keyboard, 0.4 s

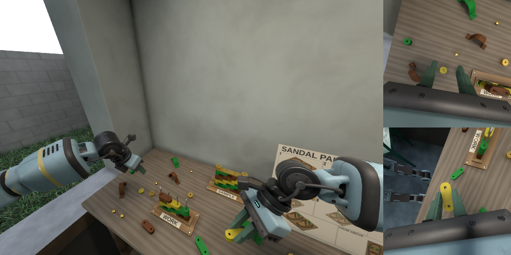R 122 400 189, -52 85 -10, -10 5 99, 20. L -237 418 439, 18 90 40, 91 1 -42, 40. Base. Camera 548, 0 43 90, 100 0 0

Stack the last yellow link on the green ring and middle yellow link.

R> a90 r22 w51 k1 e22 j1 x20 L> a45 f20 w37 i4 q33 l1
